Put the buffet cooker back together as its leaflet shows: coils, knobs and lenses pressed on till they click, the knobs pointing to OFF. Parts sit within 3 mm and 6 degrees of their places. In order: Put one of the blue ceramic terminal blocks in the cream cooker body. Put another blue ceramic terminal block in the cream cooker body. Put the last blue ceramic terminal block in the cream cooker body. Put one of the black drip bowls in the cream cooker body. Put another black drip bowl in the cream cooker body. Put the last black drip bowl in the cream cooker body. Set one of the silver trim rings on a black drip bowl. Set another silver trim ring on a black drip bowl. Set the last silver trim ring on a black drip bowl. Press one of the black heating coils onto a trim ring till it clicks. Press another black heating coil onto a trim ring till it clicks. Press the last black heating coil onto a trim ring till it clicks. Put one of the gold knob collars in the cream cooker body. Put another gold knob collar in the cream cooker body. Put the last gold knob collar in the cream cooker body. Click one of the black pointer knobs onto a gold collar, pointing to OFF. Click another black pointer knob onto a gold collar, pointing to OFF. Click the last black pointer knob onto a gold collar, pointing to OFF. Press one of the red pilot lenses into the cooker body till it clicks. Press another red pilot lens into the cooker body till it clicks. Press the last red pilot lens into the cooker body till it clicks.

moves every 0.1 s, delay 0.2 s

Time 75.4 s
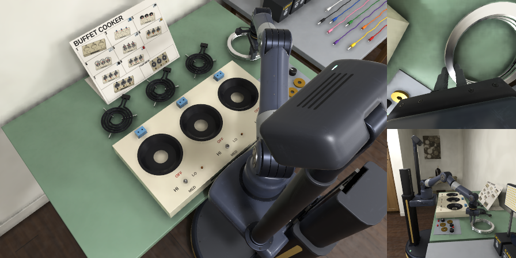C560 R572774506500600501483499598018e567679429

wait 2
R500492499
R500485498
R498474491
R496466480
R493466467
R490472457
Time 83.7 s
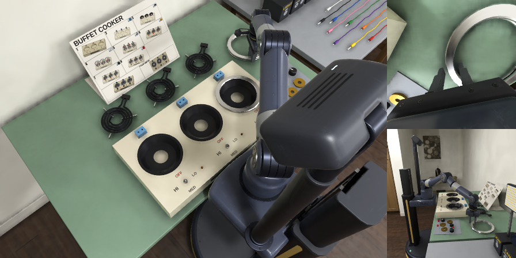C560 R572776506500600500483500598035e567681429

hold
hold
hold
hold
hold
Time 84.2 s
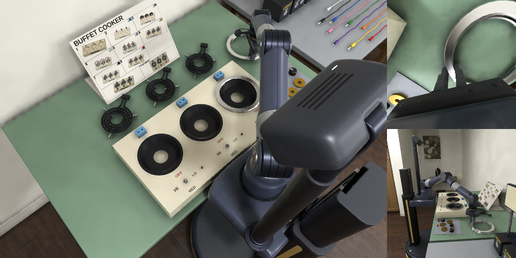C560 R572776506500600501483499598018e567681429

hold
R500492499
R500484498
R497471494
R493462486
R488460475
R483465464
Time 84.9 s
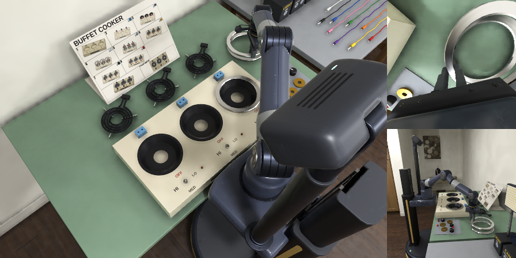C560 R571765503500600501483499598018e566671426

R479474456
R477481452499500500500
R477488451
R476491451
R476492450
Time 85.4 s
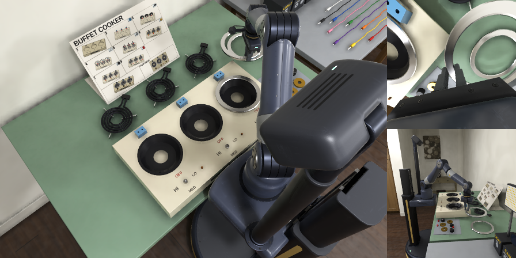C560 R561753483500600501483499598018e562651413

R476492450500500500500
R477493451
R477493451
R477493451
R476493450
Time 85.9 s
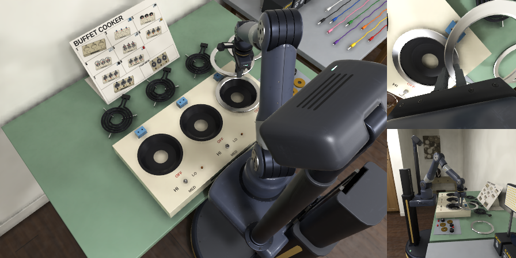C560 R548750456500600501483499599018e556635396

R476493450
R477493452
R477493451
R477493452
R476493451
